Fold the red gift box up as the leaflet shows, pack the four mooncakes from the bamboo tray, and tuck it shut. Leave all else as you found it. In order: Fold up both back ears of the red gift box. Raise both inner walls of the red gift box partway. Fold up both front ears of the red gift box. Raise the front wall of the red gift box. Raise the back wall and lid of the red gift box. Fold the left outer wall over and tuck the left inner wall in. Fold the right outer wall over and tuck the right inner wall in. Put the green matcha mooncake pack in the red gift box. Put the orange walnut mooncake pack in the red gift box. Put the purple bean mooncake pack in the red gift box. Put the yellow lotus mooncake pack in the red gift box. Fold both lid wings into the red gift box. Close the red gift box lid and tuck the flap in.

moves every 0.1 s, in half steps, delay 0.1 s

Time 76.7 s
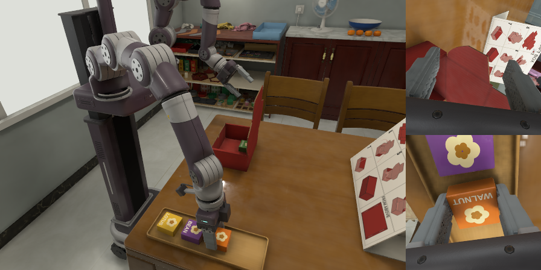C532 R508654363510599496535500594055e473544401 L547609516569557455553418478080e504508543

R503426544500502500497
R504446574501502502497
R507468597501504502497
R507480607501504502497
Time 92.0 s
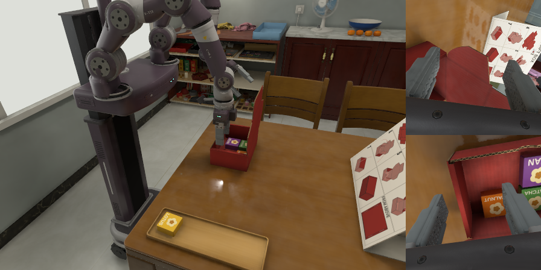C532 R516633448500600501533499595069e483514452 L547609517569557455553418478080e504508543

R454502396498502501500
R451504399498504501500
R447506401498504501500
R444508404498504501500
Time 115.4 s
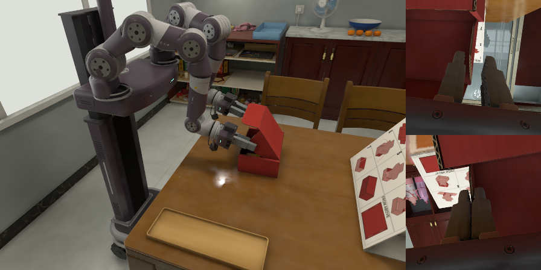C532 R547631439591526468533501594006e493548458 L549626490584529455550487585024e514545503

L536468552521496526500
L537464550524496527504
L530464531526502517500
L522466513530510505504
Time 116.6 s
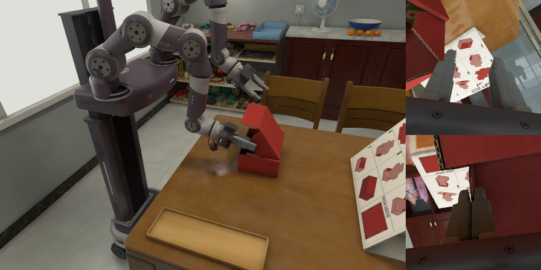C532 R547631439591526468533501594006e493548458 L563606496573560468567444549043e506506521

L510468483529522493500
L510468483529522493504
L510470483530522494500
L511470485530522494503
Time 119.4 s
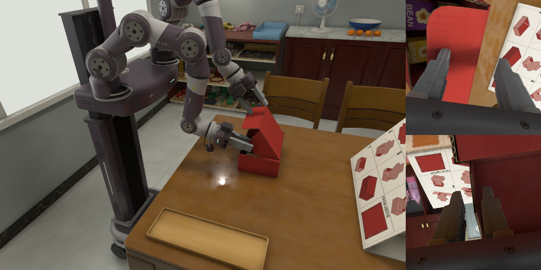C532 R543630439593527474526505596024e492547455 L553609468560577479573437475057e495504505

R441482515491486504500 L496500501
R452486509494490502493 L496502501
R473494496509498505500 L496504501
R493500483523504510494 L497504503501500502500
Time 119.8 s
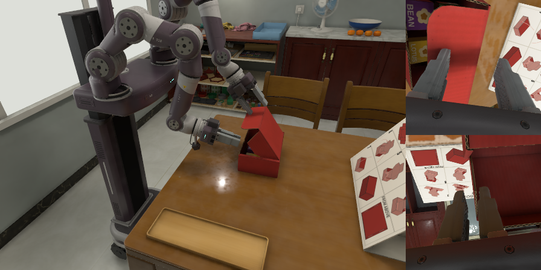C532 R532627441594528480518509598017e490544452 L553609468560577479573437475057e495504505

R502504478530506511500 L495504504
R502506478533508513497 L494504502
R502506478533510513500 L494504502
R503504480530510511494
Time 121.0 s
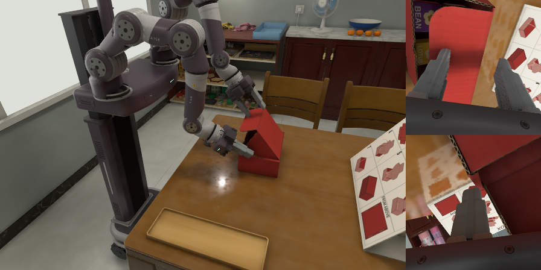C532 R543638434585551487532470590000e490539443 L551612469558578479574438474057e496505504

R497518503 L506520498504500509500
R494522502 L516534496506500515500
R497520503 L517540495505500513500
L515540494501500508492
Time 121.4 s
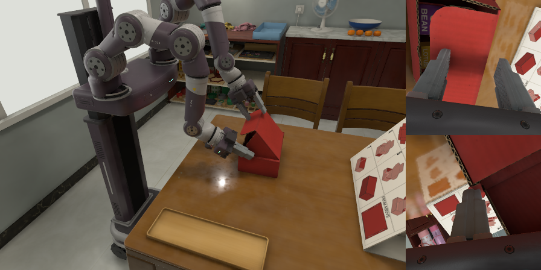C532 R544639435586548486531470590000e491543443 L553618468552584482579445472057e500510502

R496518501500500506500 L509542496
R496518501 L506542498500500500492
L504540499
L502536499
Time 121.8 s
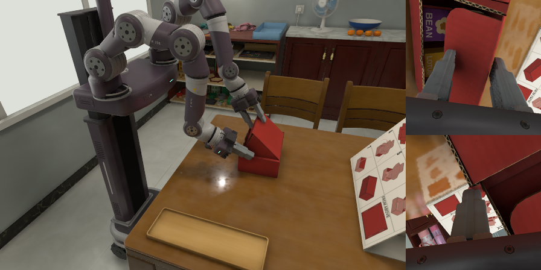C532 R544639435586548486531469590000e491543443 L554626468550585482580447472045e503515500

L498530501500500500496
L493524503
L493518505
L491516506500502500510
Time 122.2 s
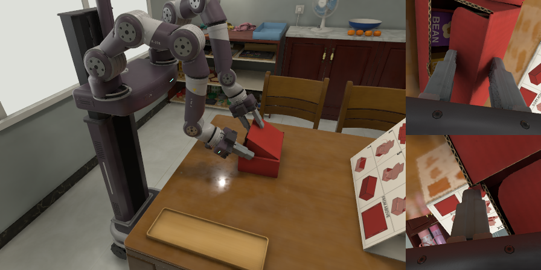C532 R544639435587548486531469590000e491543443 L553631468551584482580446473042e504519498

L480514508
L467516513503500501503
L463522515
L465530514
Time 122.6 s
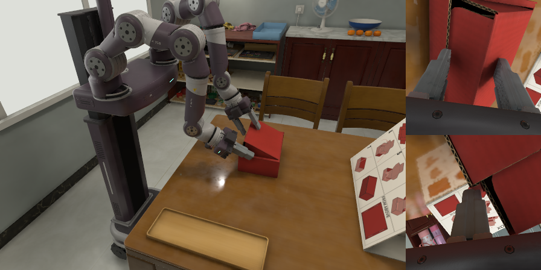C532 R544639435586548486531469590000e491543443 L547635471551584482580446472055e503521496

L478520509
hold
hold
hold
L498504501500500500500
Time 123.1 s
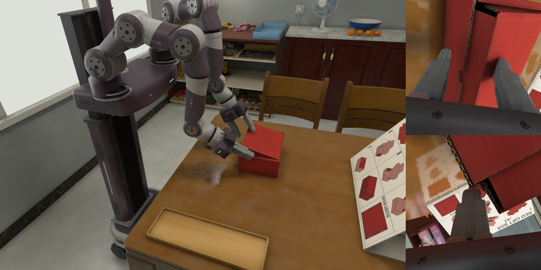C532 R544639435586548486531469590000e491543443 L544638472550585482580447472055e502523495

L497508503
L497510503
L496510501
L496512501
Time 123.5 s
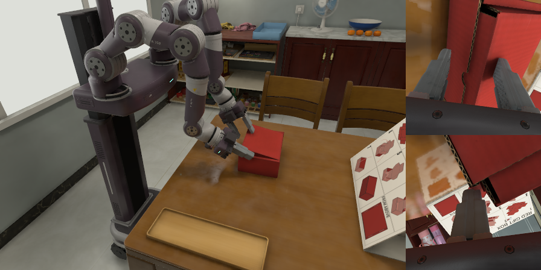C532 R544639435586548486531469590000e491543443 L543639472551584482580446472055e502524495

L498512501
L500512500
L500512500
L501512502
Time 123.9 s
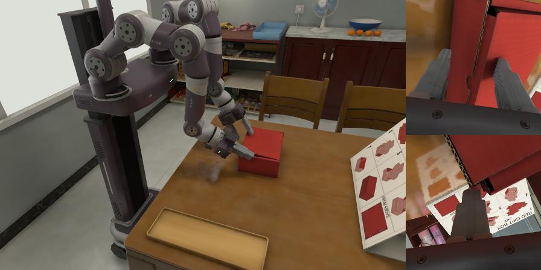C532 R544639435586548486531469590000e491543443 L543642472551584482580446472055e503526494

L501512502
L501512502
L500512500
L500512500501498502500
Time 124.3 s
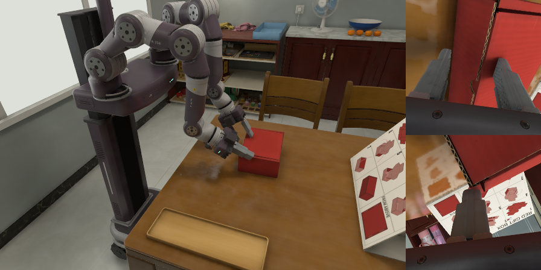C532 R544639435586548486531469590000e491543443 L543645472551584482580446472055e503529493

L500514500
L503512501
R500500500500500500500 L500500500
L501498502501500502500
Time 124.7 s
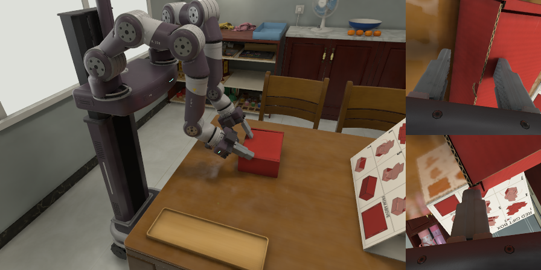C532 R544639435587548486531469590000e491543443 L543646472551584482580446473056e504530493

hold
hold
hold
hold
R492478501 L496480506
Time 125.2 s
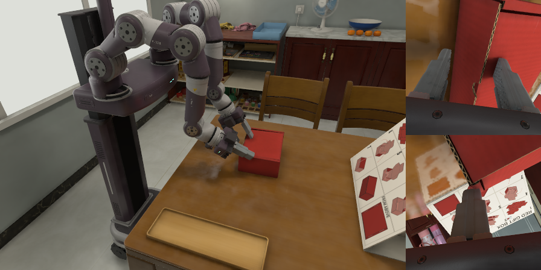C532 R544639434587548487531469590000e491542443 L543645472551584482580447473055e503529493

R485454500499500503510 L493460509
R479442491 L491450516
R475446482500500500529 L491450525500500500507
R472452468 L495452541
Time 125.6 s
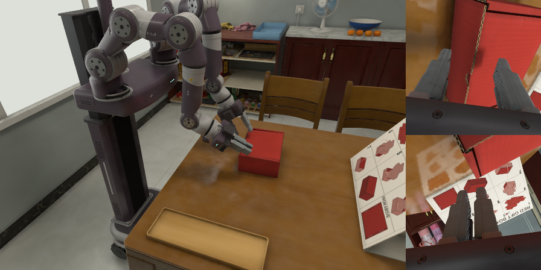C532 R541630433586549486532469590024e488534442 L542637475550585482580447473055e502523496

R470460458500500500522 L501452556500500500513
R471464455 L505454567
R471462455499500498516 L505456567
R472466462 L503466555
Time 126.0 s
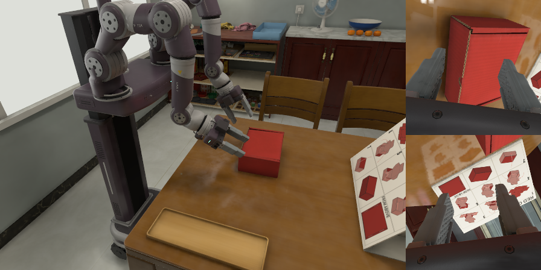C532 R534622424586549487532469590067e481525435 L542627487550585482580447472068e501512505

R474472467 L503476540
R485484480 L502488521
L501496508500500500503
hold
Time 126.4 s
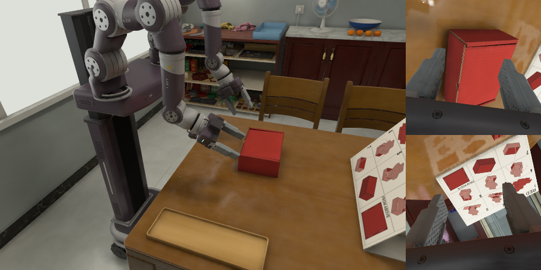C532 R530617418586549487531469590070e475520429 L543623493550585482580447473068e501507512

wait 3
R498498501
hold
L497500499
hold
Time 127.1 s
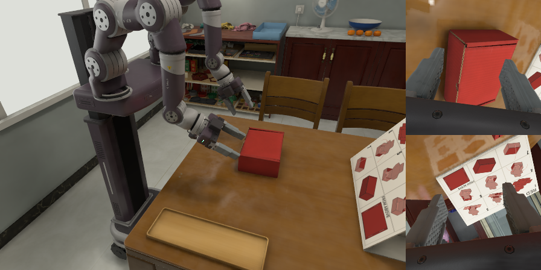C532 R530617418586549486531469590070e475520429 L543623493550585482580447472071e501507512

hold
hold
hold
hold
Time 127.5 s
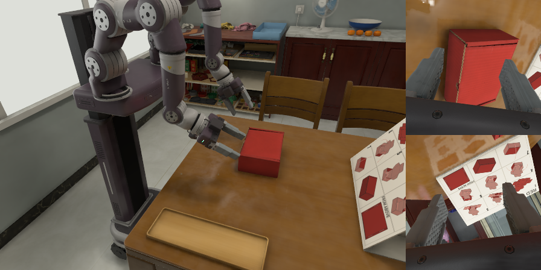C532 R530617418586549486531469590070e475520429 L542623493550585482580447472071e501507512

hold
hold
hold
hold
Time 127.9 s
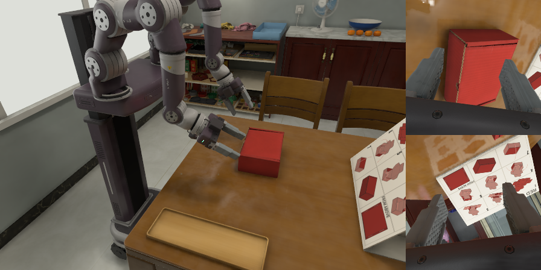C532 R530617418586549486531469590070e475520429 L543623493550585482580447472071e501507512

done
